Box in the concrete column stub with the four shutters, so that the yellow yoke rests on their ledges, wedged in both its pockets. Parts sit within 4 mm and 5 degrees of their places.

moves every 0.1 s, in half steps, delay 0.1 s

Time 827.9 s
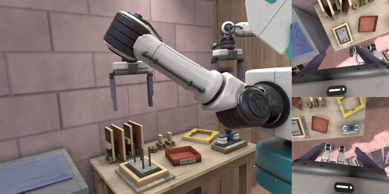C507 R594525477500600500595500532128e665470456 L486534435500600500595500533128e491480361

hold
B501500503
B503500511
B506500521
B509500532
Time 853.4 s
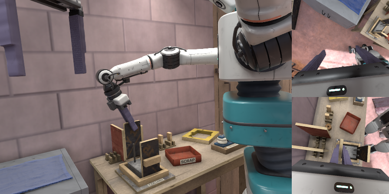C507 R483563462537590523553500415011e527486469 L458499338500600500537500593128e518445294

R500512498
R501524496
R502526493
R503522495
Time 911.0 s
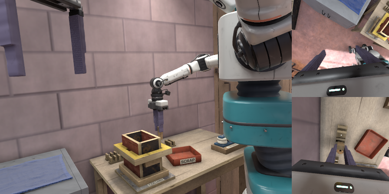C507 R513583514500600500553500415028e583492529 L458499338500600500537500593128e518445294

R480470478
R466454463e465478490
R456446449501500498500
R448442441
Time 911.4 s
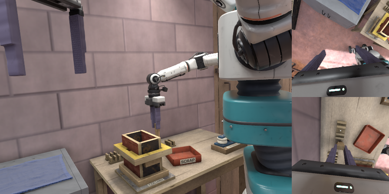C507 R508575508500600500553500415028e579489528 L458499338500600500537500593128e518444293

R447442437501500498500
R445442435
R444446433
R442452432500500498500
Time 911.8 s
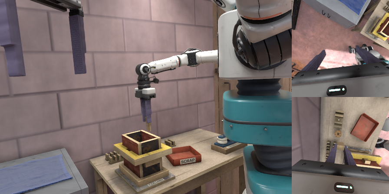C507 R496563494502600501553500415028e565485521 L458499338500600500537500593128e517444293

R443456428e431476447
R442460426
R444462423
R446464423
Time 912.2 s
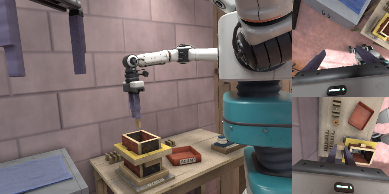C507 R483553478503600501553499415028e551480510 L458499338500600500537500593128e518445294

R448470422502500500500
R455476425
R461484427
R470492435
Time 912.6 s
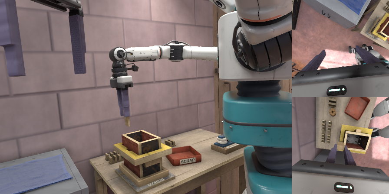C507 R473547461504600502553500415028e538478494 L458499338500600500537500593128e518445294

R477500442
R485508448
R490514453500500500500
R496520460
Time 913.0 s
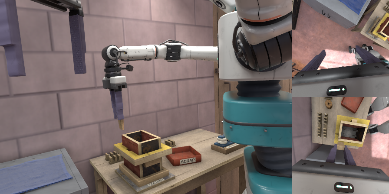C507 R468547448504600502553500415028e532478483 L458499338500600500537500593128e518445294

R503524464502500500500
R511530468501500498500
R518536471
R524540473501500498500
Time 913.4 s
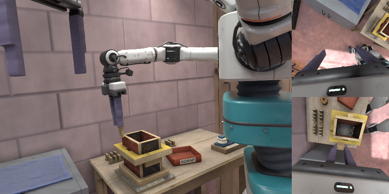C507 R469553440505600503553500415028e530481478 L458499338500600500537500593128e518445294

R526540479501500498500
R521532486
R513518495500500498500
R506506499
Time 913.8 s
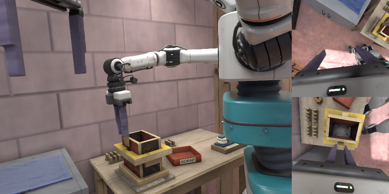C507 R474561436506600504553500415028e530484478 L458499338500600500537500593128e518445294

hold
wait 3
R500502500
hold
hold
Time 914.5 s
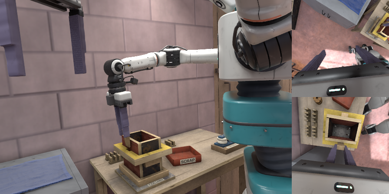C507 R475562436507600504553500415028e530485478 L458499338500600500537500593128e518445294

hold
R500514500
R502528500
R504536499
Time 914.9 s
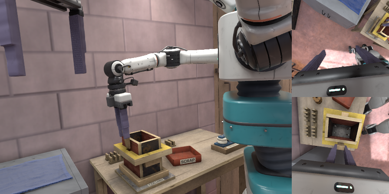C507 R475565436507600504553500415028e530486478 L458499338500600500537500593128e518445294

R502536501
R502534501
R502534501
R502526501
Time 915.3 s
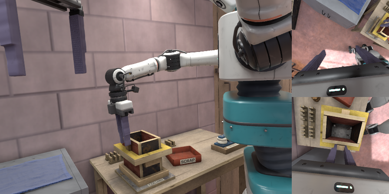C507 R475571437507600504553500415028e530489478 L458499338500600500537500593128e518445294

R502520500
R502516500
R500514500
R500510500
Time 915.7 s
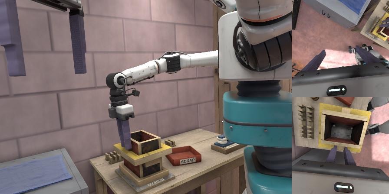C507 R476574437507600504553500415028e530491478 L458499338500600500537500593128e518445294

hold
hold
R500508498
R500510498
hold
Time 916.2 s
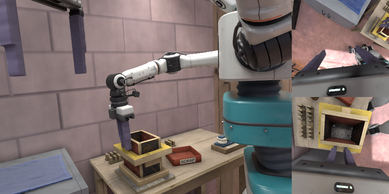C507 R476575437507600504553500415028e530492478 L459499338500600500537500593128e518445294

R500504498500500500500
hold
hold
R500502500495500497500
R498500500491500496500
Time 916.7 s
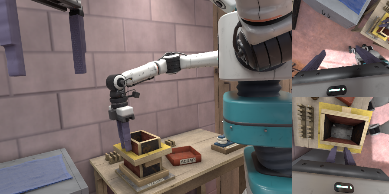C507 R476575437507600504553500415028e530492478 L458499338500600500537500593128e518445294

hold
hold
R500500498504500501500
R501500498507500504519
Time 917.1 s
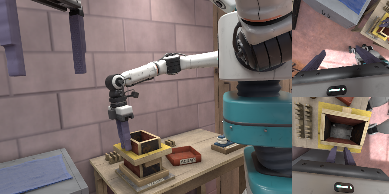C507 R476575437509600501553496415028e530493479 L458499338500600500537500593128e518445294

hold
hold
R498500499500500500500
hold
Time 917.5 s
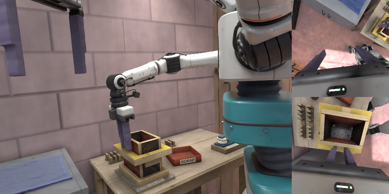C507 R476575437507600504553500415040e530492478 L458499338500600500537500593128e518445294

R500500500
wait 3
R500498500
hold
hold
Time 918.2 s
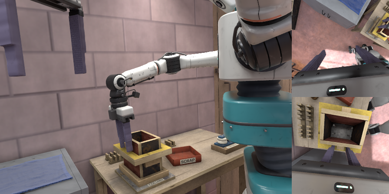C507 R476575436507600504553500415047e530492478 L458499338500600500537500593128e518445294

hold
R500500500500500500460
R500500500500500500460
R500500500500500500460
R500500500500500500462
hold
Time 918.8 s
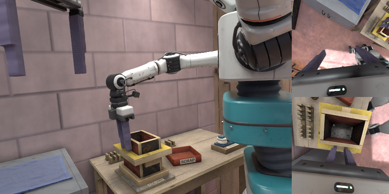C507 R476575437507600504553500415028e530492478 L458499338500600500537500593128e518445294

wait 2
R500498500
R500496500
R500494500
R500494500
hold
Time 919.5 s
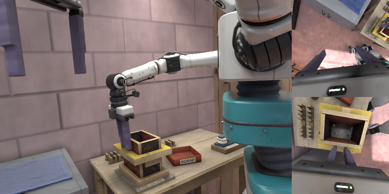C507 R476575437507600504553500415028e530492478 L458499338500600500537500593128e518445294

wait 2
R500500500
R500504500
R500506500
R500506500
hold
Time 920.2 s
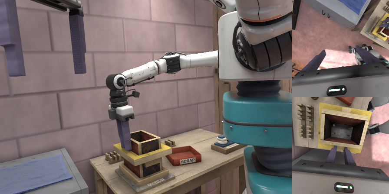C507 R476575437507600504553500415028e530492478 L458499338500600500537500593128e518445294

R500504500500500500519
hold
R500502500
hold
hold
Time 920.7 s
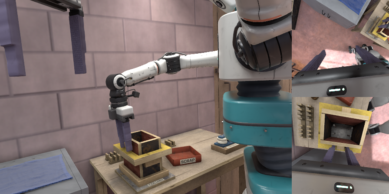C507 R476575437507600504553500415047e530492478 L458499338500600500537500593128e518445294

hold
R502498500
hold
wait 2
R498482500
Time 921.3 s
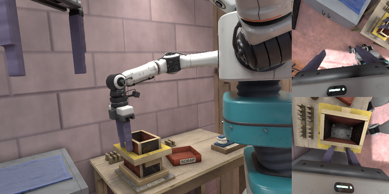C507 R476575436507600504553500415047e530492478 L458499338500600500537500593128e518445294

R496462499
R495442497
R497430495500500500540
R502420493500500500540
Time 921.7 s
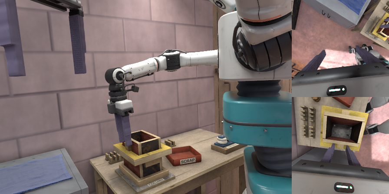C507 R475567436507600504553500415047e530488478 L458499338500600500537500593128e518445294

R513416493502500500540
R520416489502500500540e509448504
R524424488500500498540e509452504
R520442491500500498540
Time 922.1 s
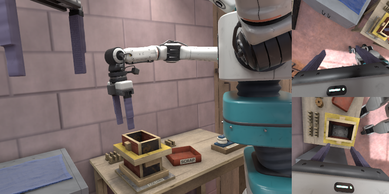C507 R477549434506600505553501415087e531478479 L458499338500600500537500593128e518445294

R515464494500500498540
R507484496500500500531
R501494498500500500500
hold
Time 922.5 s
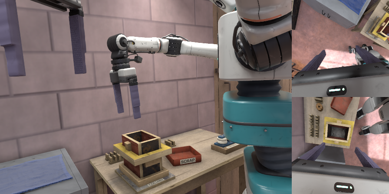C507 R481540433507600504553500415128e532472480 L458499338500600500537500593128e518445294

hold
R500502500
hold
hold
hold
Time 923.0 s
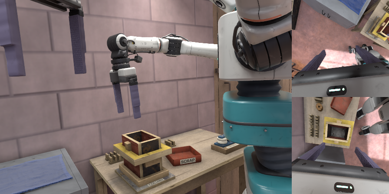C507 R481540433507600504553500415128e532472480 L458499338500600500537500593128e518445294

hold
hold
hold
hold
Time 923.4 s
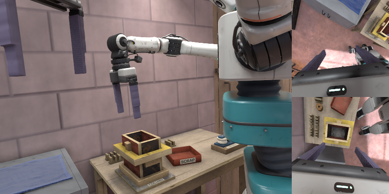C507 R481540433507600504553500415128e532472480 L458499338500600500537500593128e518445293

hold
hold
hold
hold
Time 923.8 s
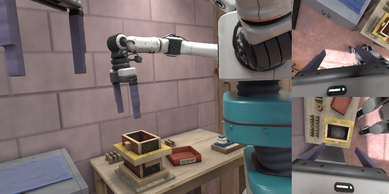C507 R481540433507600504553500415128e532472480 L458499338500600500537500593128e518445293

done
